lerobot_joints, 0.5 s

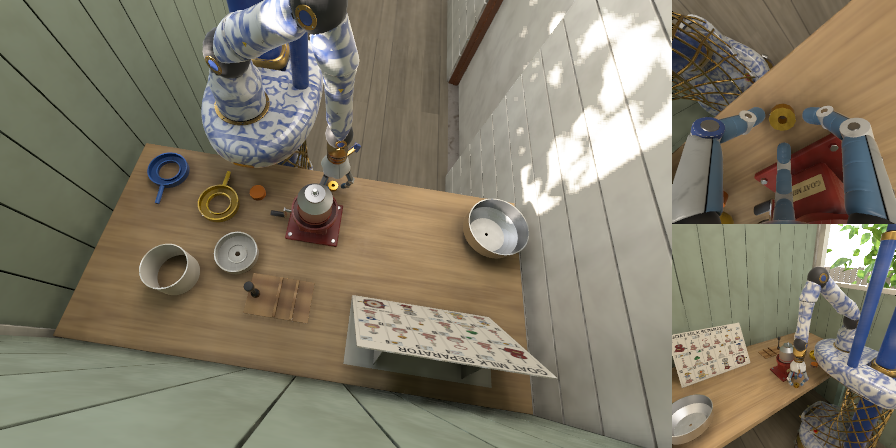R joints -68 45 4 132 -35 5 83, 158 303 36, 0 0 -100, 92 39 0, 50, tips 0 -33 147, 28 16 147, -28 16 147. Torso joints 573. Base. Camera 693 341 942, -39 -1 -92, -16 98 6
{"j1.pos": -68.4, "j2.pos": 44.6, "j3.pos": 3.9, "j4.pos": 131.7, "j5.pos": -34.8, "j6.pos": 4.9, "j7.pos": 82.7, "grip.pos": 35, "thumb_x.pos": 0.0, "thumb_y.pos": -33.3, "thumb_z.pos": 146.8, "index_x.pos": 28.4, "index_y.pos": 16.4, "index_z.pos": 146.9, "middle_x.pos": -28.3, "middle_y.pos": 16.3, "middle_z.pos": 146.6, "t1.pos": 573.2, "forward.pos": 0.0, "left.pos": 0.0, "turn_left.pos": 0.0}

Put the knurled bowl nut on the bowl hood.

{"j1.pos": -70.4, "j2.pos": 46.8, "j3.pos": 1.7, "j4.pos": 131.4, "j5.pos": -34.7, "j6.pos": 2.4, "j7.pos": 83.0, "grip.pos": 35, "thumb_x.pos": 0.0, "thumb_y.pos": -33.2, "thumb_z.pos": 146.9, "index_x.pos": 28.7, "index_y.pos": 16.5, "index_z.pos": 147.0, "middle_x.pos": -28.6, "middle_y.pos": 16.4, "middle_z.pos": 146.7, "t1.pos": 573.1, "forward.pos": 0.0, "left.pos": 0.0, "turn_left.pos": 0.0}
